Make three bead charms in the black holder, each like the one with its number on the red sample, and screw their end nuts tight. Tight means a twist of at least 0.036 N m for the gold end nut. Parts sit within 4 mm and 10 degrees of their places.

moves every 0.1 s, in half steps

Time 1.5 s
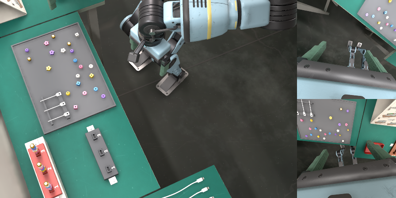C568 R425761441500600500429500570110e409720514 L510767388501600500429500570110e586705395

hold
B500501500
B501503501
B501507501
B502511501
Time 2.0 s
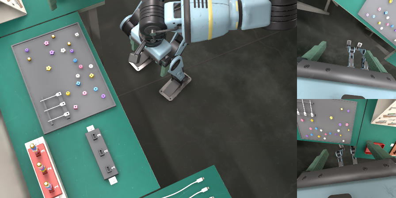C568 R426761440500600500429500570110e410720513 L511767387501600500428501570110e587705394

B503514502
B503518503
B503521503
B504523503
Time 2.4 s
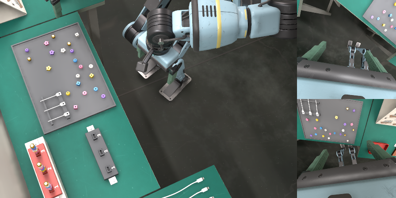C568 R430761434500600500428500570110e414720506 L516767382501600500428501569110e593705388

B505526504
B505529504
B506531504
B506532505
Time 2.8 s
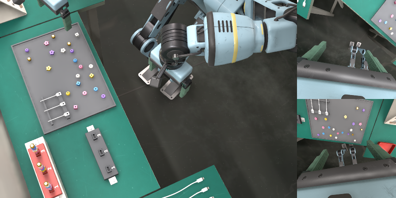C568 R439761421500600500428500569110e422720494 L526767370501600500427500569110e602705378

B506534505
B506536505
B507537505
B507538506
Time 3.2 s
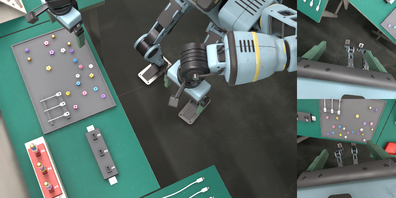C568 R450761406500600500426500568110e431720479 L537767357501600500426500567110e613705367

B507538506
B507538506
B507538505
B506537505
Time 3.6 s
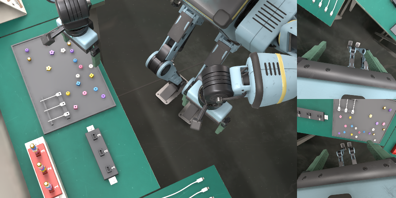C568 R460761392500600500425500567110e442720463 L548767345501600500425500566110e626705354

B506536505
B506535505
B506534505
B506532505
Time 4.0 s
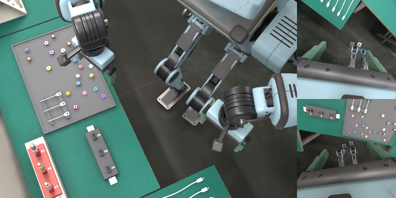C568 R473761377500600500424500565110e452720449 L562767330501600500424500565110e637705342

B506530505
B505528504
B504525503
B504522503
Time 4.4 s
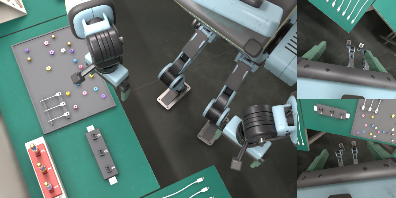C568 R482761365500600500423500564110e460720437 L572767320500600500423500564110e647705333

B504519503
B503516503
B502513502
B502510501
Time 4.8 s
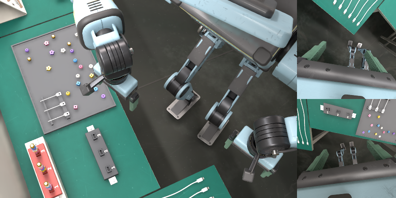C568 R488761359500600500423500564110e465720430 L577767314501600500423500563110e652705328

B501506501
hold
hold
hold
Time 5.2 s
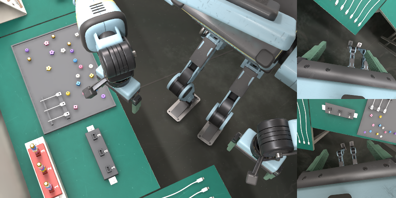C568 R489761357500600500423500564110e466720429 L579767313501600500422500563110e654705327

hold
hold
hold
hold
E499500
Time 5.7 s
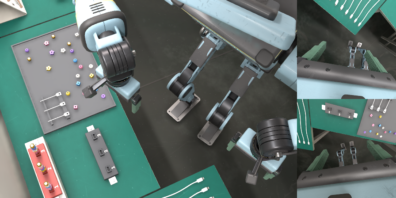C568 R489761357500600500423500564110e466720429 L579767313501600500422500563110e654705327

E485499
E457497
E423495
E393493
